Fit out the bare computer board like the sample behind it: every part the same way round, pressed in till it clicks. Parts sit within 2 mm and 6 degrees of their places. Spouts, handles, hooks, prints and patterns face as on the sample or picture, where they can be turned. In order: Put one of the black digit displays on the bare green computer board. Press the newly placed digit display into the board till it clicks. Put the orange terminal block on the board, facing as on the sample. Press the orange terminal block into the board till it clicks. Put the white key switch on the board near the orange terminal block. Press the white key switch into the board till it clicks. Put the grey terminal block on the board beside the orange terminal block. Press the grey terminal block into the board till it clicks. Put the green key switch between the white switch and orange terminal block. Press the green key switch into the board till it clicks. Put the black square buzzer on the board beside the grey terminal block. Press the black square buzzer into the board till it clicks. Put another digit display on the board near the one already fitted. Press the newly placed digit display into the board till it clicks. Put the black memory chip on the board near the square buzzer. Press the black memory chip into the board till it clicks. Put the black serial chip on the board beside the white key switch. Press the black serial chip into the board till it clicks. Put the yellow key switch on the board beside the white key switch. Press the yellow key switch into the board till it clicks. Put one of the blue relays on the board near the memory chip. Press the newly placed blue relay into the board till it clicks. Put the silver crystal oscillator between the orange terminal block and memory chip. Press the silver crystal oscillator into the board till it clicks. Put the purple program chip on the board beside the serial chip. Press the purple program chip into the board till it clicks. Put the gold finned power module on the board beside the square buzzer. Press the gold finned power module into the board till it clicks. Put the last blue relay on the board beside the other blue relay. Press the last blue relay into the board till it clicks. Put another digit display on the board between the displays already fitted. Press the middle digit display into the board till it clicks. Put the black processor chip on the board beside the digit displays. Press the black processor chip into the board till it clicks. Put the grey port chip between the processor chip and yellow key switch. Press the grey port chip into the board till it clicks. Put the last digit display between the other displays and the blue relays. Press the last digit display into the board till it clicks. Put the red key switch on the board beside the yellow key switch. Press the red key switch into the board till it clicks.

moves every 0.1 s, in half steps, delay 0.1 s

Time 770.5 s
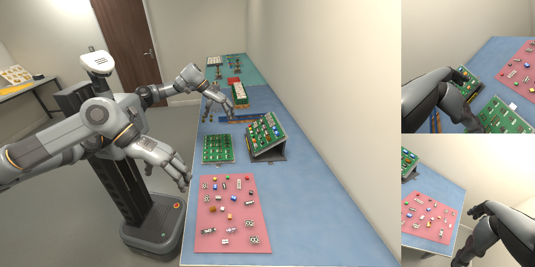C534 R467592336500600500596500471096t517487622i529606624m506607625r482607621e358571327 L507605435500600500404500528096t517513622i529394623m506393625r482393621e473593526

hold
L500498500
Re494484506 L500496500
R500500500e487468512 L500492500
Re486458516 L497488501
Re485456518 L497484501e500486500
Re488456517 L500480500e500482500
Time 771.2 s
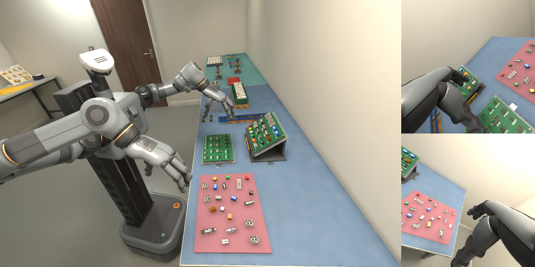C534 R467592336500600500596500471096t517487622i529606624m506607625r482607621e356566329 L507604435500600500404500528096t517513622i529394623m506393625r482393621e473591526

R500502500e489456513 L500478500e500476500
Re492456512 L500474500e500472500
Re492456510 L500472500e500470500
Re495456509 L500468500e500468500
Re495454509 L500464500e500466500
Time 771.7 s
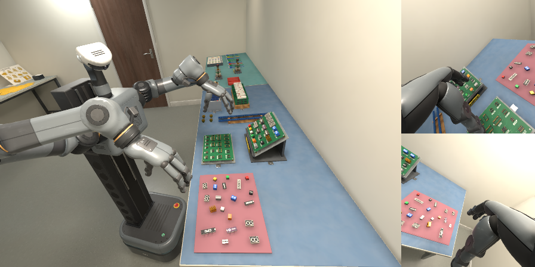C534 R467592336500600500596500472096t517487622i529606623m506607625r482607621e353554332 L507597435500600500404500528096t517513622i529394623m506393625r482393621e473584526

Re497454508 L500462500e500464500
Re499456504 L500460500e500460500
Re499456502 L500460500e500458500
Re501456503 L500458500e500458500
R500502500e502458501 L500456500e500460500
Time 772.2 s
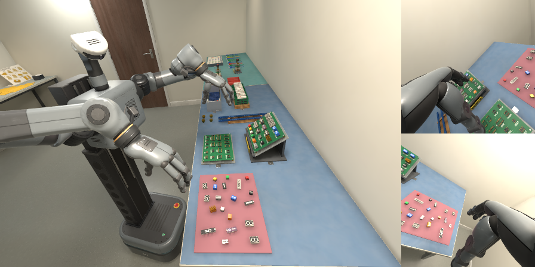C534 R467592336500600500596500472096t517487622i529606623m506607625r482607621e352542334 L507586435500600500404500528096t517513622i529394623m506393625r482393621e473574526

Re503460499 L499456502e500458500
Re503462497 L500456500e500458500
R500500500e504464495 L500454500e501458498
Re505466493 L500454500e501458498
Re506468494 L500456500e500456500
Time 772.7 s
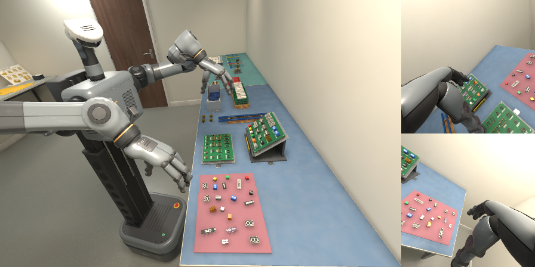C534 R467592336500600500596500472096t517487622i529606623m506607625r482607621e353531333 L507575435500600500404500528096t517513622i529394623m506393625r482393621e473562526

R500500500e505472493 L500460500e500460500
Re505476491 L499464502e500464500
Re506476489 L500464500e500464500
Re507478487 L500462500e500460500
Re507480487 L500464500e499460502
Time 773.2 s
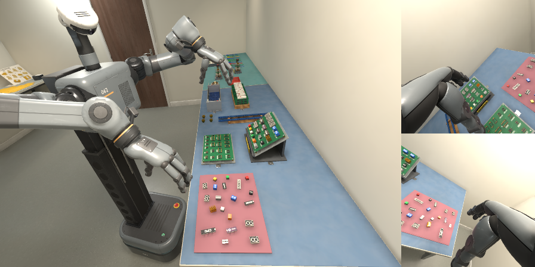C534 R467592336500600500596500472096t517487622i529606623m506607625r482607621e355524331 L507564435500600500404500528096t517513622i529394623m506393625r482393621e473551526

Re507484487 L500466500e499462502
R500498500e505486487 L500470500e499464502
Re504490489 L500472500e499470502
Re503492491 L499476502e500476500
L498478499e501480498
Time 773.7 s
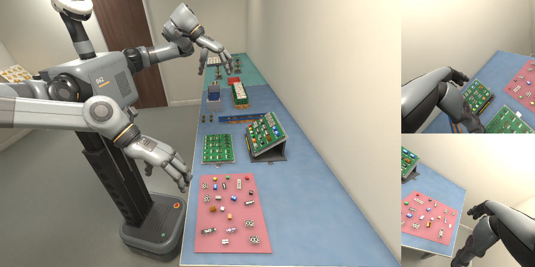C534 R467592336500600500596500472096t517487622i529606623m506607625r482607621e356520327 L507554435500600500404500528096t517513622i529394623m506393625r482393621e473541526

Re501496496 L498482499e500482500
Re501496496 L500486500e500486500
R500496500 L500488500e501492498
Le500494500
R500500500
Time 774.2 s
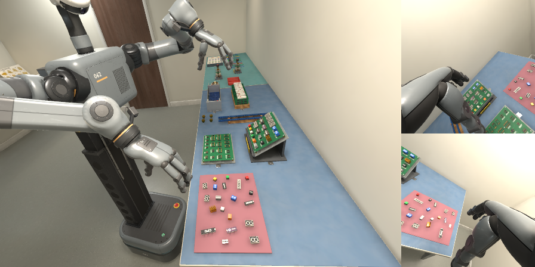C534 R467592336500600500596500472096t517487622i529606623m506607625r482607621e357519326 L507550435500600500404500528096t517513622i529394623m506393625r482393621e473537526

hold
hold
B501500502
B504500511
B510500526
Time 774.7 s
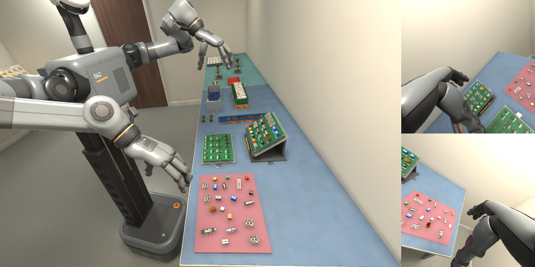C534 R467592336500600500596500472096t517487622i529606623m506607625r482607621e357519326 L507550435500600500404500528096t517513622i529394623m506393625r482393621e473537526

R504500501 L505500504 B516501542
R509502503 B521501554
R511502506 B525501562
L504502506 B527502568
B528502573
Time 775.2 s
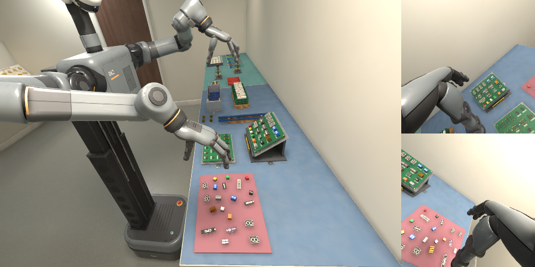C534 R493592351500600500599500487096t517487622i529606623m506607625r482607621e386520323 L517549456500600500401500512096t517513622i529394623m506393625r482393621e468537540

B529502572
R497496503 B528502567
B525502562
B521501553
B517501540
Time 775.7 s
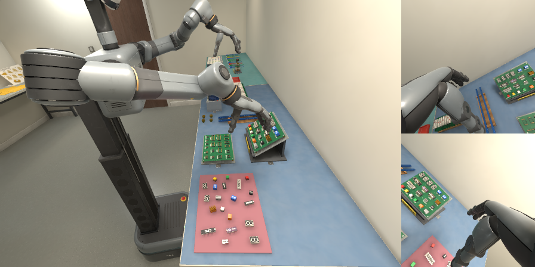C534 R534592389500600500599500516096t517487622i529606623m506607625r482607621e435520330 L526550496499600500401499484096t517513622i529394623m506393625r482393621e456537561

R495498496 L495496496 B511501527
R494498494 L494496494 B505501514
L494496492
hold
hold
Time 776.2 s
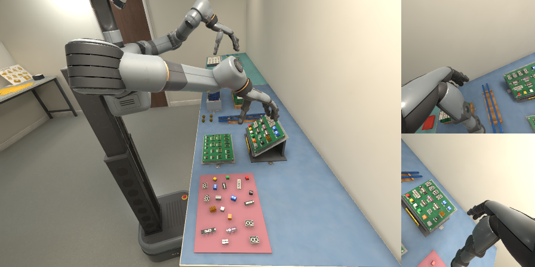C534 R541592399500600500597500523096t517487622i529606623m506607625r482607621e450519336 L527549505500600500403500477096t517513622i529394623m506393625r482393621e451537567

L502502501
R502500501
hold
hold
hold
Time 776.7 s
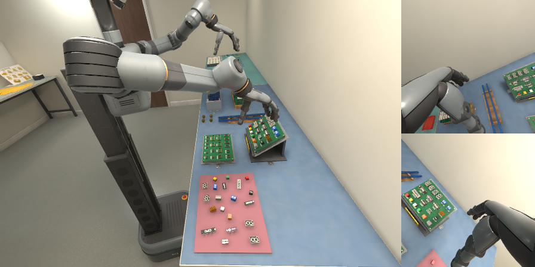C534 R541592398500600500597500523096t517487622i529606623m506607625r482607621e450518336 L527550505500600500403500477096t517513622i529394623m506393625r482393621e452537567

hold
B500500500
Rm500497500
Rm500480498r501487501
Rm500453484r503461495
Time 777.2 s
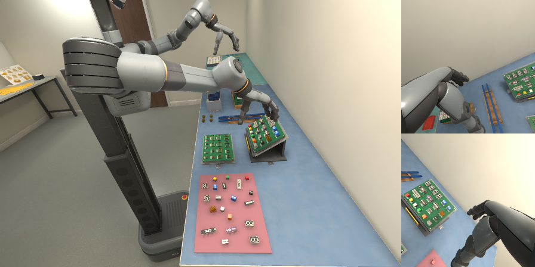C534 R541592398500600500597500523096t517487622i529606623m506606625r482607621e450518336 L527550505500600500403500477096t517513622i529394623m506393625r482393621e451537567

Ri500499500m500444461r505440469
Rm500461455r504450452
Rm500484468r501476454
hold
hold
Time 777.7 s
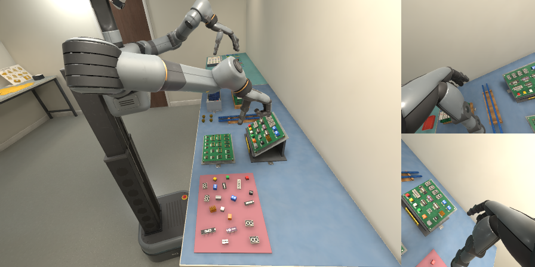C534 R541592398500600500597500523071t517487622i529605624m506544577r487541572e450518336 L527549505500600500403500477096t517513622i529394623m506393625r482393621e451537567

Rm500500499r500500497
hold
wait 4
R501500498
hold
Ri500499501
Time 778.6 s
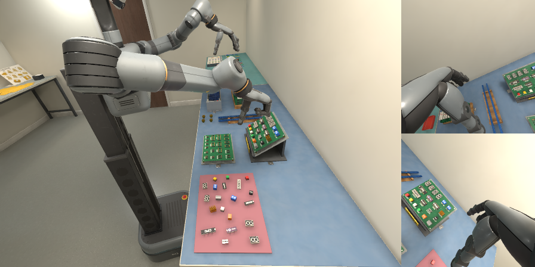C534 R541592398500600500597500523071t517487622i529605624m506544575r487541567e450518336 L527549505500600500403500477096t517513622i529394623m506393625r482393621e451537567

R496504492500502500500t500506502i499489502e496498499
R496510482500504500500t500511502i498484502e490492499
R492516463501506498500t500512501i499487500e479482499
R487532440500510500500t500512500i499491499e472476501
R482546419500514500500t500510500i499490500
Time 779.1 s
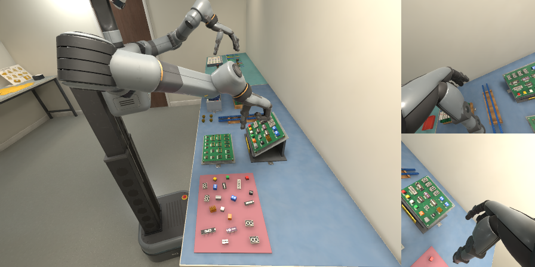C534 R540595393501600500598499520051t517499624i527589625m506544575r487541567e448516336 L527549505500600500403500477096t517513622i529394623m506393625r482393621e451537567

R479556404500516500500t500512500i499488500
R479558397500516500500t500512500i499488500
R479562395500518500500t500510500i500495500
R481566398500518500500t500509500i500496500
R480568400500516500500t500499500i500496500m500500499
